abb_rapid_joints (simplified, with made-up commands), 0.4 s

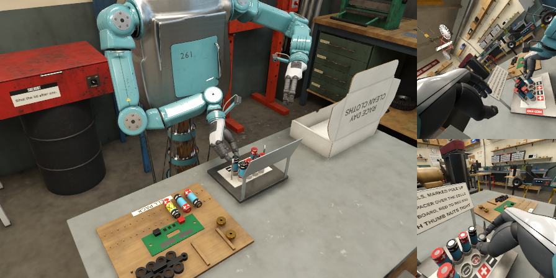R joints 21 12 -69 108 -34 -105 143, 405 -59 942, 63 25 -73, 36 -93 -1, 8, tips 15 31 124, 15 62 125, 7 45 63. L joints 36 68 -47 128 69 -33 -1, 415 165 1084, 24 -31 -92, -56 73 -39, 30, tips 15 -24 124, 24 -69 125, 6 -69 125. Torso joints 424. Base. Camera 994 -622 1557, -66 51 -55, 61 79 0
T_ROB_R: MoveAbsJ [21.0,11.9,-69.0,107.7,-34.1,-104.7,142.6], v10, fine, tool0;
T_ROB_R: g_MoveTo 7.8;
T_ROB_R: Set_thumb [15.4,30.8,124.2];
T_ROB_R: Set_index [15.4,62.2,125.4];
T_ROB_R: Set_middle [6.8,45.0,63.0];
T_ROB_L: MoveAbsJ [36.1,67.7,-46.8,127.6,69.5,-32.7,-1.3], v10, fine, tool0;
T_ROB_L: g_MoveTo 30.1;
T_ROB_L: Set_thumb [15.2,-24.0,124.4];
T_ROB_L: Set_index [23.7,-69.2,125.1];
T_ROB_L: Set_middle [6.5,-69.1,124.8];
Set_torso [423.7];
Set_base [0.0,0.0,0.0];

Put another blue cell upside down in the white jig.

T_ROB_R: MoveAbsJ [21.7,14.7,-69.3,114.1,-34.8,-104.7,137.8], v80, fine, tool0;
T_ROB_R: g_MoveTo 11.3;
T_ROB_R: Set_thumb [15.4,29.2,124.2];
T_ROB_R: Set_index [15.5,64.7,125.5];
T_ROB_L: MoveAbsJ [36.1,67.6,-46.8,127.6,69.4,-32.8,-1.2], v10, fine, tool0;
T_ROB_L: g_MoveTo 30.0;
T_ROB_L: Set_thumb [15.4,-24.4,123.9];
T_ROB_L: Set_index [23.6,-69.3,125.0];
T_ROB_L: Set_middle [6.5,-69.3,124.9];
Set_base [-0.1,-0.2,0.0];
